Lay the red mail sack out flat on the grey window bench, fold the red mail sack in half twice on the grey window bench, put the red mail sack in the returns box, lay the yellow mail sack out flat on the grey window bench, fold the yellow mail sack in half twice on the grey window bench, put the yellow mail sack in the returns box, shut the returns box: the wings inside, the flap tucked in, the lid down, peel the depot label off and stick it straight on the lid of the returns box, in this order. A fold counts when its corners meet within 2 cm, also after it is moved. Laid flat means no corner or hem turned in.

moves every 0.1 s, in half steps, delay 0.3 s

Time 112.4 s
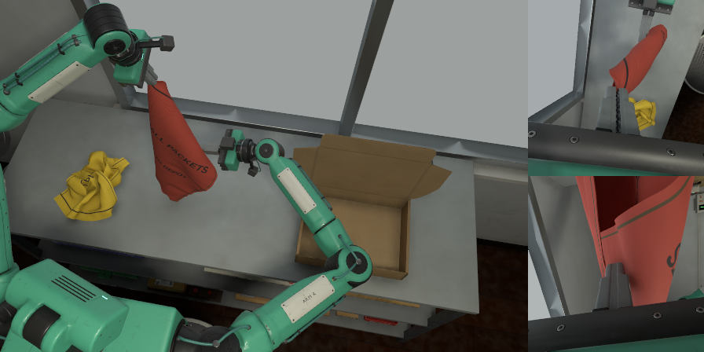C563 R454781415404520517483500401000e557782328 L439707417514596524485526405002e355695370

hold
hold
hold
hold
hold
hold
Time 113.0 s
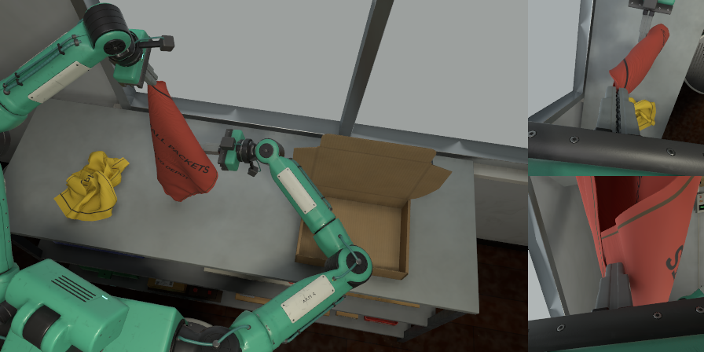C563 R454781415404520517483500401000e557782328 L439707417514596524485526405002e355695370

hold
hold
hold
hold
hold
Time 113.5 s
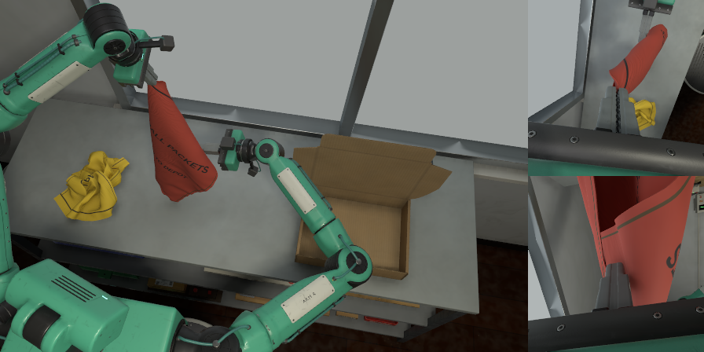C563 R454781415404520516483500401000e557782328 L439707417514596524485526405002e355695370

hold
R498504498 L494496497
R498510498 L490494497e499496496
R499518496e498502502 L484492498
R499528496e498506500 L480488499
R502538498500500498500e496518499 L475486497
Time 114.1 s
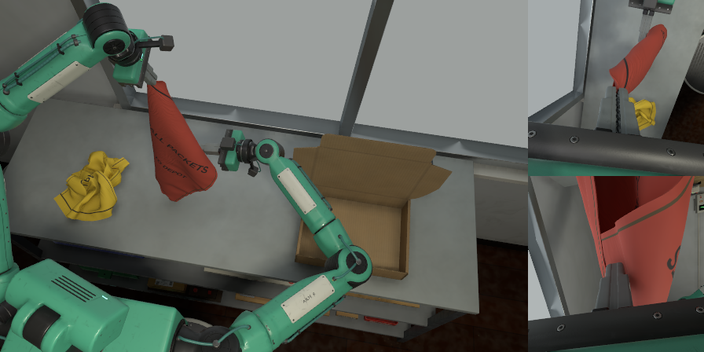C563 R454782415404520516483500401000e557783328 L438706417514596524485526405002e355695369

R502546500500500498510e494526497 L470484500
R502554500e493528495 L466482500
R502558498500500500519 L462478501
R501556496 L464480499
R502550498500500500511 L467482498
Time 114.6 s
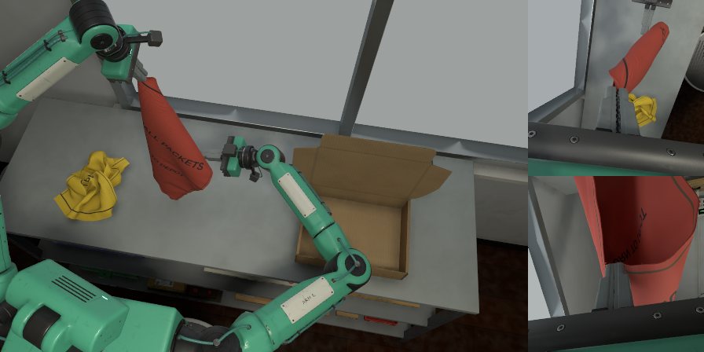C563 R455793415404521516483500401010e557787326 L432703418514596524485526404002e350694368

R502540498 L474484499
R502532498500500498510 L478488499
R500522498 L484492498
R500514498 L490494497
L494496497
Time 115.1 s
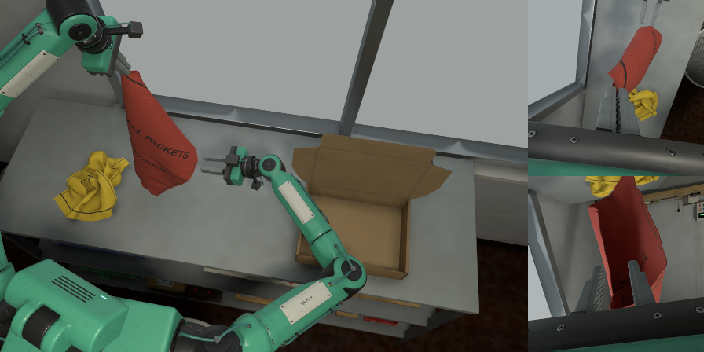C563 R456806414404521516483500401040e555793324 L424698418514596524485526405002e346693368

hold
R498500498
hold
R498498496
hold
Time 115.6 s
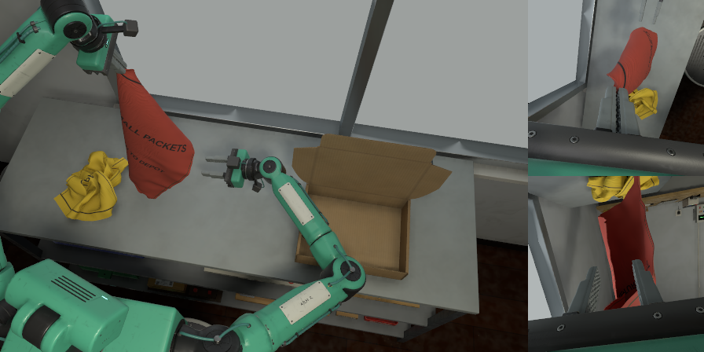C563 R456808414404521516483500401040e555794324 L423698418514596524485526405002e345693367

hold
R498498498
hold
hold
hold
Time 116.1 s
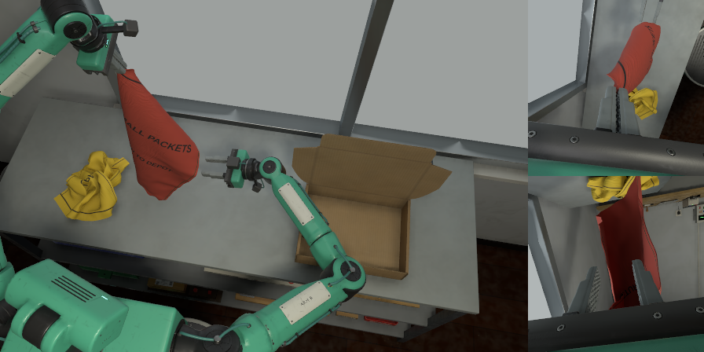C563 R456808414404521516483500401040e555794324 L423698418514596524485526404002e345693367

hold
L498498496502500500500
hold
hold
L496498499
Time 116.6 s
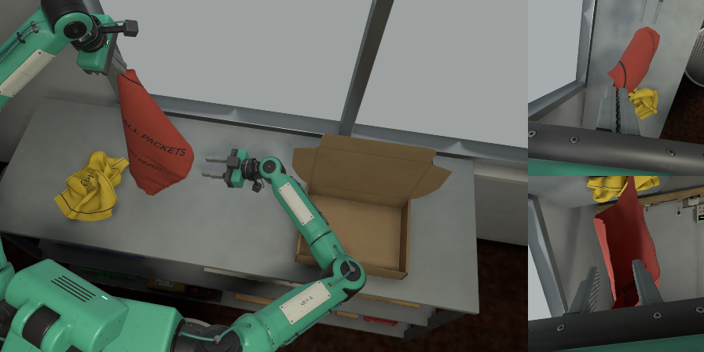C563 R456808414404521516483500401040e555794324 L423698418514596524485526405002e345693367

hold
hold
L498498496
hold
hold
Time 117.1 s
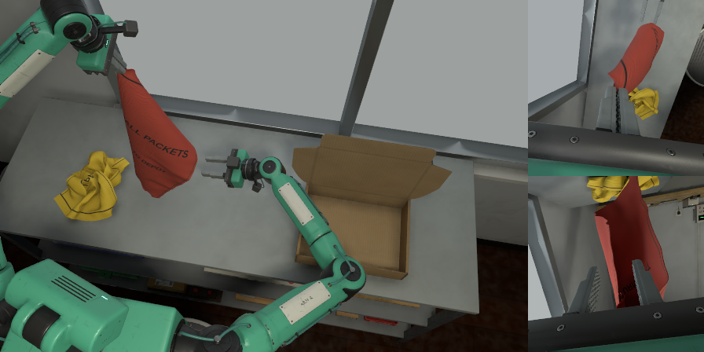C563 R456808414404521516483500401040e555794324 L423698419514596524485526405002e345693367

hold
hold
hold
hold
hold
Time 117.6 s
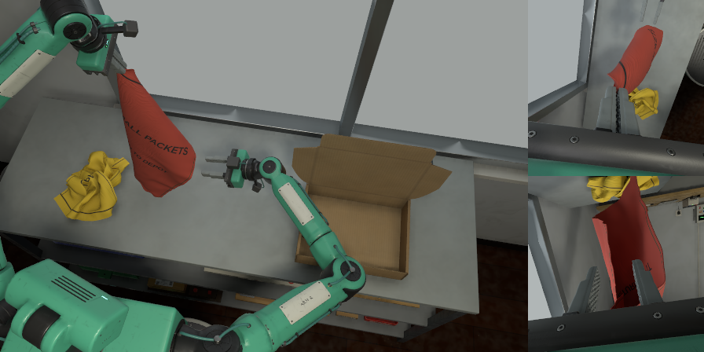C563 R456808414404521516483500401040e555794324 L423698418514596524485526405002e345693367

hold
hold
hold
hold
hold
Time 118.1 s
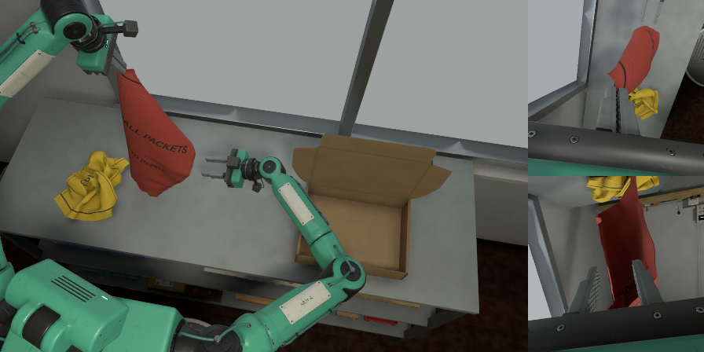C563 R456808414404521516483500401040e555794324 L423698418514596524485526405002e345693367

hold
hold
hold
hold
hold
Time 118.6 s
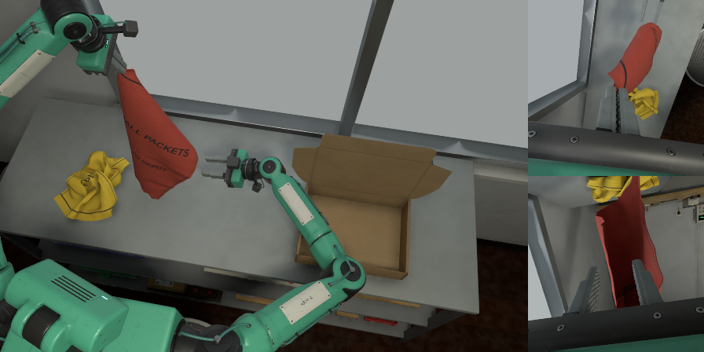C563 R456808414404521516483500401040e555794324 L423698418514596524485526405002e345693367

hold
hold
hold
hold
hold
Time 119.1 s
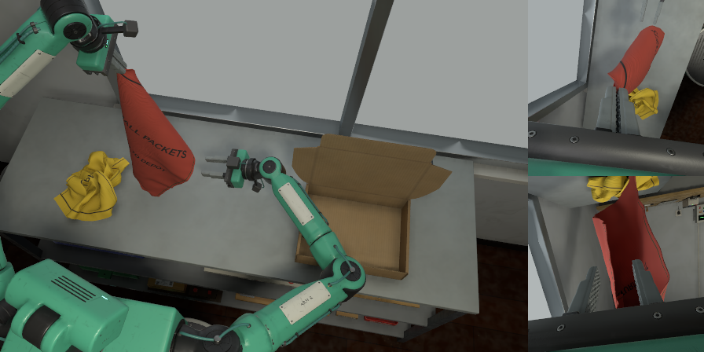C563 R456808414404521516483500401040e555794324 L423698418514596524485526405002e345693367

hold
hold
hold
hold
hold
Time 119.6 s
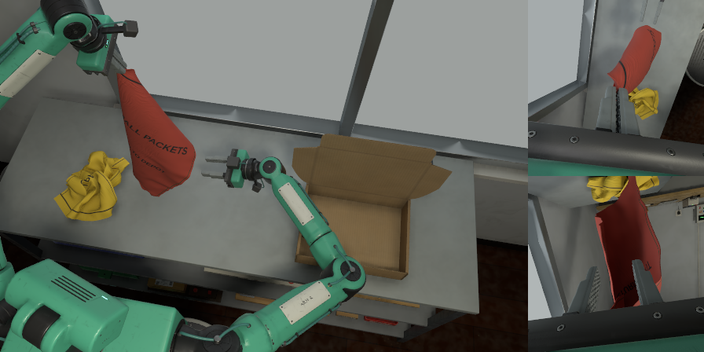C563 R456808414404521516483500401040e555794324 L423698418514596524485526405002e345693367

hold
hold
R484500502500504500500
R467504506500510500500
R441510512500514502500e482506520
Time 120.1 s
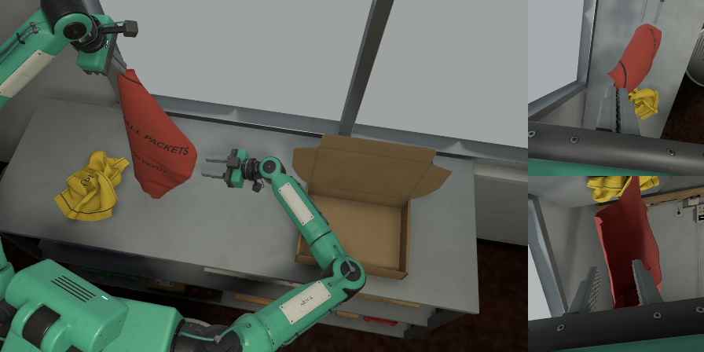C563 R456808414404521516483500401040e555794324 L423698418514596524485526405002e345693367

R424514518500518502500
R414516521500518500500
R418514521500516500500
R428512519500510500500
R444510517
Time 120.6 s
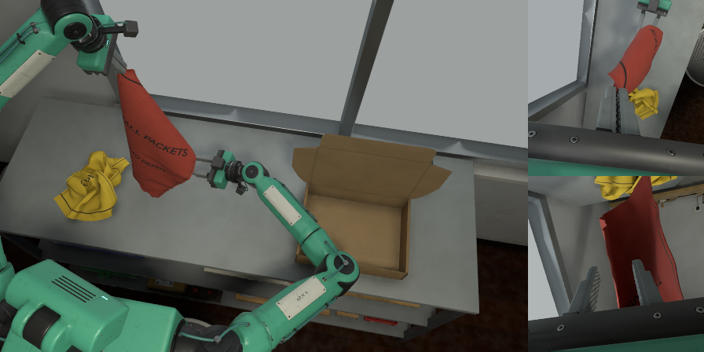C563 R440812419406521529471500404040e550796330 L423698418514596524485526405002e345693367

R461506511
R474504505
R488500502
R496498499
hold
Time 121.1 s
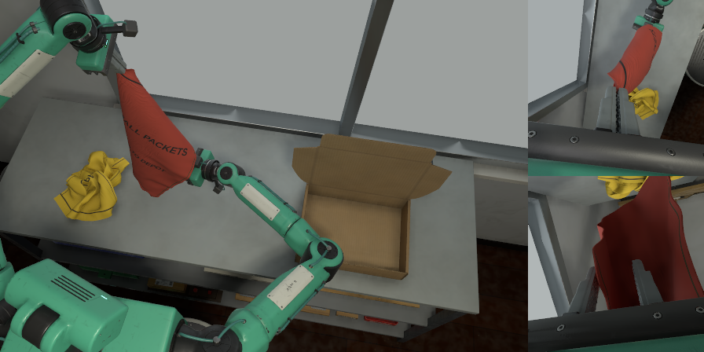C563 R426815423408521533466500406040e542797338 L423698419514596524485526405002e345693367

R500498498500502500460
hold
hold
hold
hold
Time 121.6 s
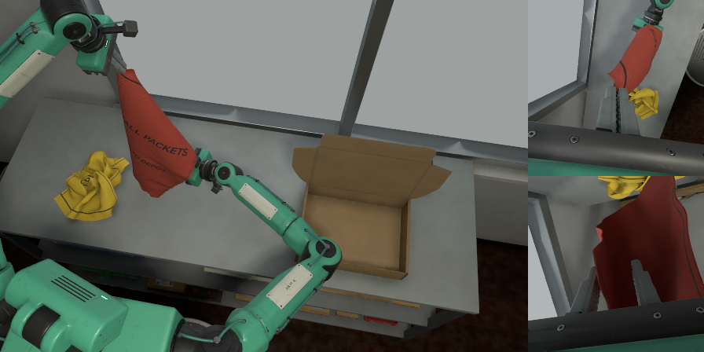C563 R426815423408521533466500406015e541797338 L423698418514596524485526405002e345693367

hold
hold
hold
R500498498
hold
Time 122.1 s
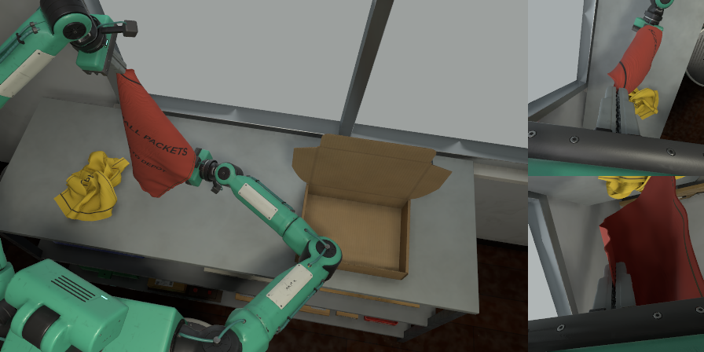C563 R426815423408521534466500406002e541797338 L423698418514596524485526405002e345693367

hold
hold
hold
hold
hold
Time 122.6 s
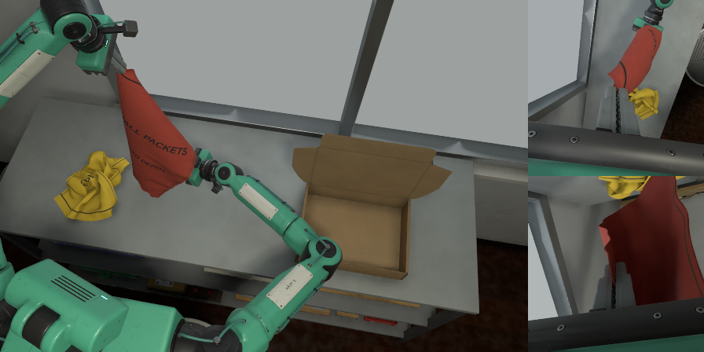C563 R426815423408521534466499406002e541797338 L423698418514596524485526405002e345693367

R504496498502500498500 L494498499500504500500
R512492498501500496500 L488498504502508502500
R520488501501502492500 L483498506504514503500
R524484501502504488500 L477500509507520505500
R534480502504504483500 L468500514511524507500
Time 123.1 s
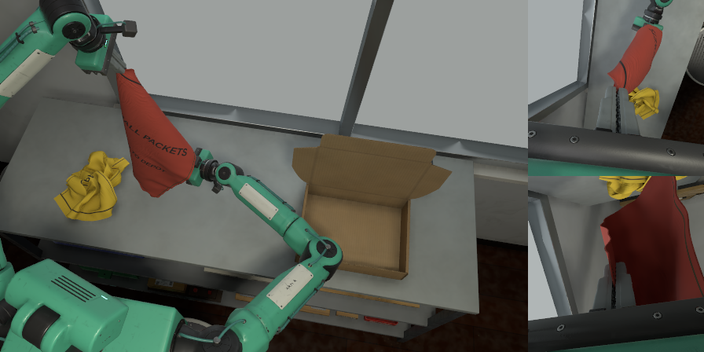C563 R427815424408522534466501406002e542796338 L422698419514596524482527405002e345694368

R545476502503504479500 L460500519513530508500e472508502
R551472505505504477500 L456500522513536510500e470510502
R556466509505506475500 L453502524514540512500e470514504
R560464512505508473500e522408497 L454504530516542514500
R562460514506508471500e519406493 L454504536516544514500
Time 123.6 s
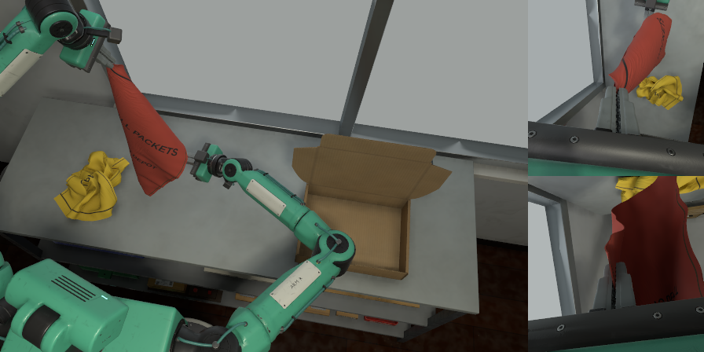C563 R438810425415535538463509408002e550779337 L414698424514594530457533416002e337696368

R561458516506506471500e513420492 L459506538516544514500
R563454522505506473500e507430493 L461510541516542516500e485512508
R562452526505506473500e501436496 L465510545518542518500e485518512
R562450528504508471500 L470512546518542518500e490524515
R560450530505508473500 L474518548516540518500e492522513
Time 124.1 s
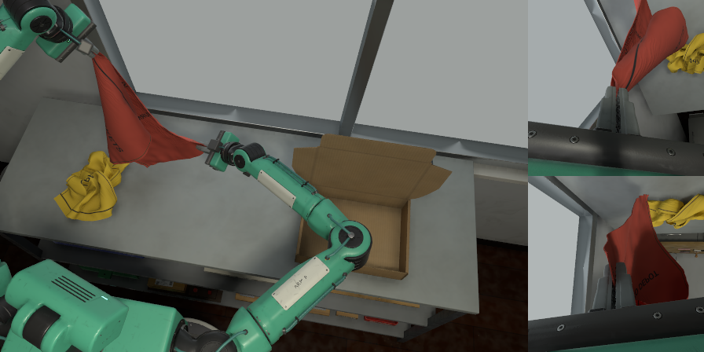C563 R456799430429553545461524411002e555756335 L402701435515592537424535446002e329700369

R561452532507508473500 L474524550517540520500
R559458533507506473500 L478530551517540520500
R559462533505506473500 L482538551517538522500
R559464535504508471500 L483546553517538522500
R557466535506508471500 L487552552517538522500
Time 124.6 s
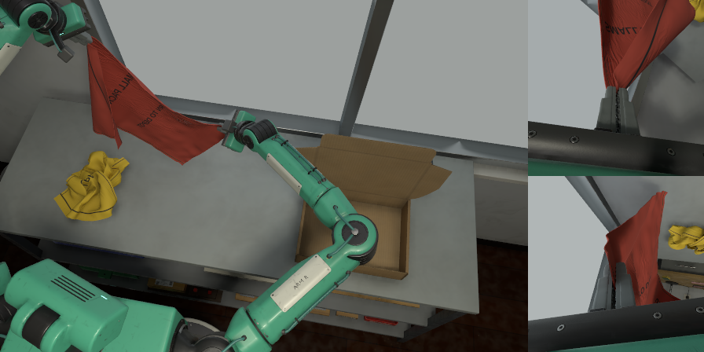C563 R473787439447567552463538415002e555742333 L396707449515588545404525485002e326706372

R555470535507508473500 L488556548517536522500
R553474533507506475500e479472513 L494562547517534522500e494532515
R549478532505506475500 L496564545515528520500
R548478530505508475500 L497566541514524518500
R544482527505506475500 L501568536512520515500
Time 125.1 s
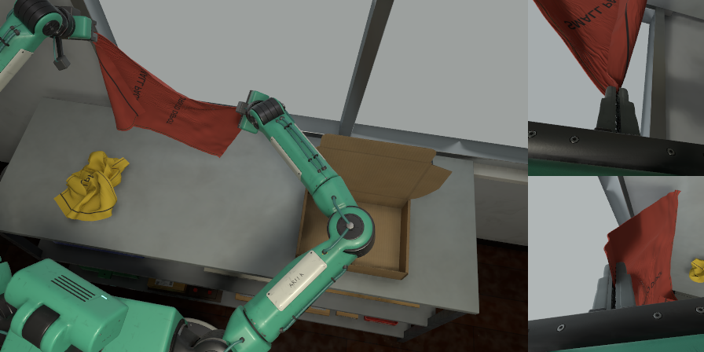C563 R489779450469575558469550419002e551733335 L393722464514584553402503521002e323715376

R541484523505506477500 L504570534509516511500
R539488521505506479500 L508572529509512509500
R535490518505506479500 L508570527509508507500e504532514
R534490516505506479500 L507570525509504507500e506528511
R532490516505504479500 L509570523509504507500e510532515
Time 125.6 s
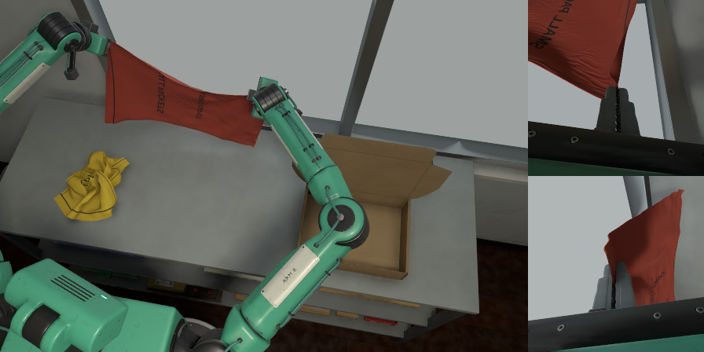C563 R501775457489577562477559423002e546728337 L394742474514580559408488538002e321725380

R528492514504504481500 L509564521509504505500e510534515
R526494513502504484500 L507558519506502503500e510532513
R521494509502504488500 L504546516504502503500e511524511
R517492508505504489500 L505534509504502503500
R512494502 L505524505504502501500
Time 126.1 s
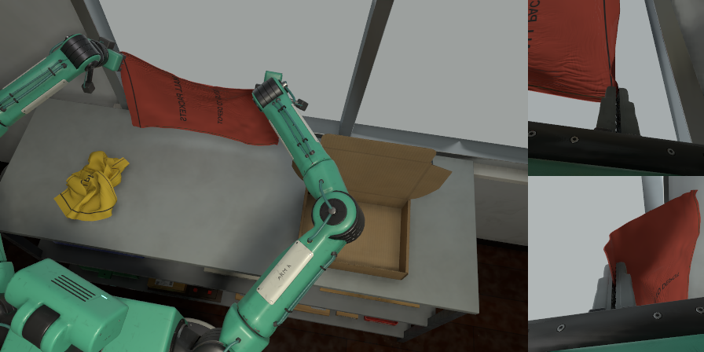C563 R510774462505576565485565425002e543725339 L396760481512576564411480540002e322733383

R506496501501500496500 L502516502
L500506500
R500498498
hold
hold
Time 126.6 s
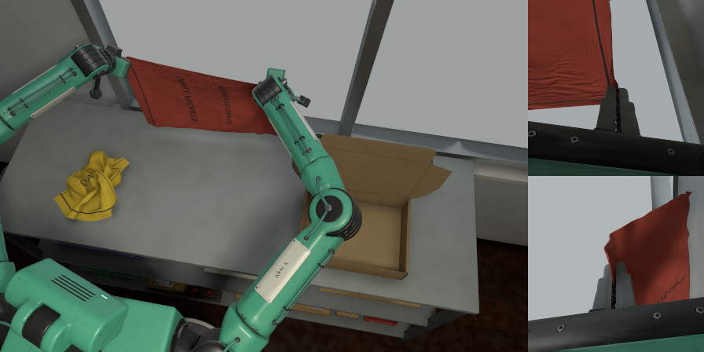C563 R513773464511574566488567427002e542724340 L397767484512574566412478541002e322736384

hold
hold
L500496498
L502496498
L501496496
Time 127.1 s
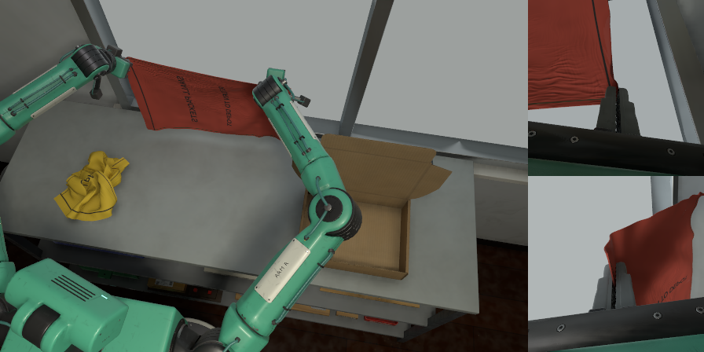C563 R513773464511574566488567427002e542724340 L397767484512574566412478541002e322736384

hold
hold
hold
R498506488498500498500 L496506488499504504500
R497516478496498499500 L495514478497508506500
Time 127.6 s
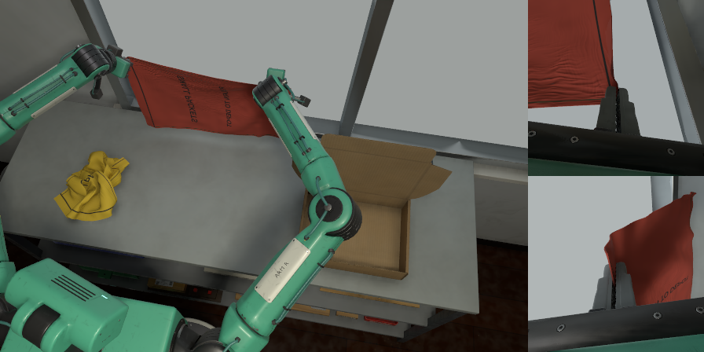C563 R513773464511574566488567427002e542724340 L397767484512574566412478541002e323736384

R493528463492496499500e505500495 L491526465493512511500
R491540449488496498500 L488538451490516515500
R488550437485496496500 L488548439490518517500
R489556431486494498500 L487554433490518517500e473512491
R489562431488494498500 L487560429490520515500e470510490
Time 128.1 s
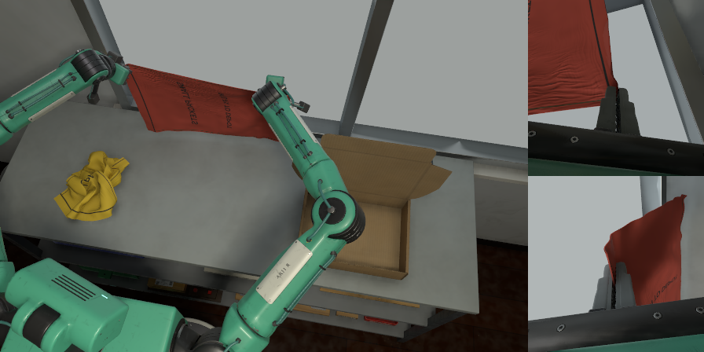C563 R512779457510578562490563423002e544724338 L396773477511578561418473550002e319737383

R489566431488494498500 L487564429492518513500
R485568431490494497500 L487568429494518513500
R487570431492494497500e519518488 L487570429494518513500
R487572431494494499500e523532487 L487570429496518513500
R487572433494494499500e526546486 L487572429497516510500
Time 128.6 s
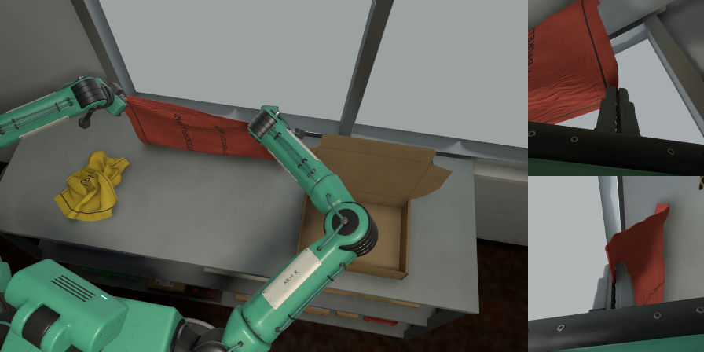C563 R508797439510584553496554416002e551727332 L392790458509584553432466565002e308740379

R489572431496494497500e526548486 L488570427497518510500
R489566429496494497500e528552482 L488568425498520512500
R486562427498494496500e528552480 L486566421500520512500
R488564423498494496500 L485564417502522514500
R486560425498492496500e521548479 L485560419502522514500
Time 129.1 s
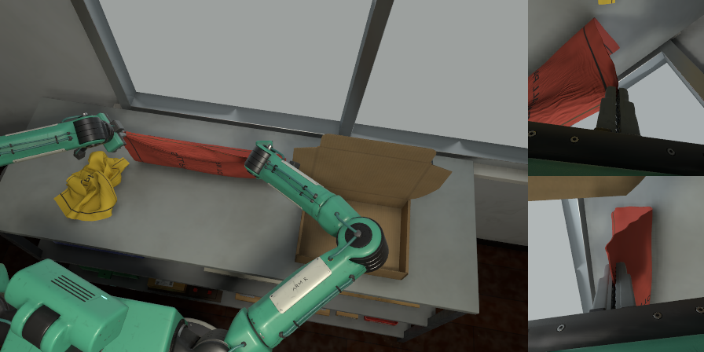C563 R505816420509586550502550413002e559738326 L389809439509586550449461576002e300746375

R488560425498492496500e521550477 L485562419502522512500
R488558425499492496500e517556478 L486562421502522512500
R486558425499494496500e519556475 L486562421502522514500
R486560427499494496500e515558478 L486562421502522514500
R489558429499492496500e513556476 L486562421502522512500e496518499
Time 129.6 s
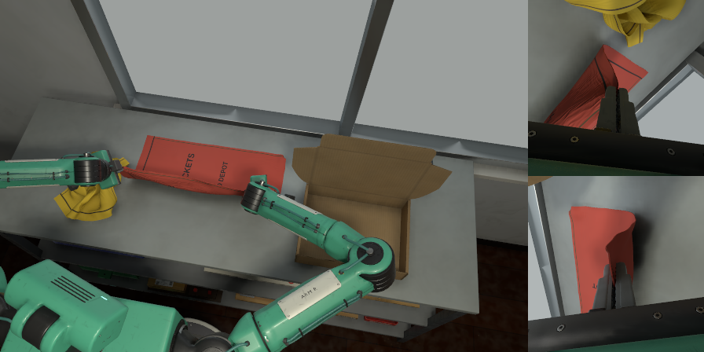C563 R502833400509587549509549413002e566751319 L385827417509586550471455584002e293753370

R487552433499492496500e509546479 L486558427502518512500e498522500
R490546441499494496500e506544481 L489552435501516510500e498532498
R492542451501496496500e506546481 L491550445503514508500
R492538457504496498500e504540481 L490546453505512507500
R493534461502496498500e504536481 L492542457505512505500
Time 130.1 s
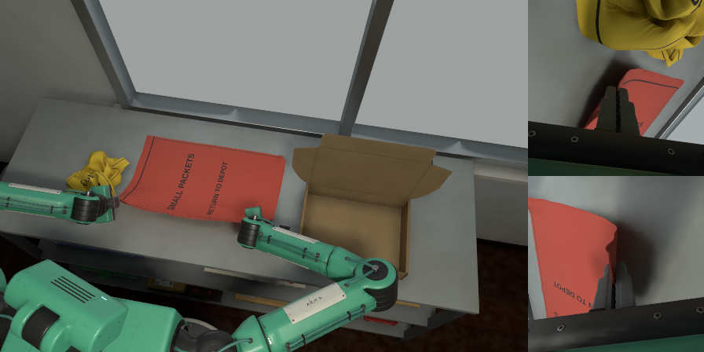C563 R499848382509586550516548414002e569765312 L381843397508586550492451587002e291760369

R493528465502496498500e502536482 L493536461503510506500
R494522472502498498500 L494528469502506504500
R498514482 L495516480502504502500
L497508490
hold
